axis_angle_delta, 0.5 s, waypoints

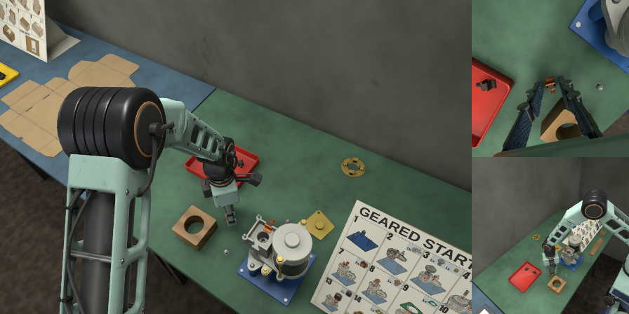R 469 185 880, -1 0 -100, -65 -76 1, 34. Base. Camera 163 -159 1719, 45 42 -79, 58 -81 -10

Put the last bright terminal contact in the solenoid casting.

position: 0.0 0.0 -0.5; rotation: 0.45 -0.87 -0.20 0.2; gripper: 1.0
base: 0.0 0.0 0.0
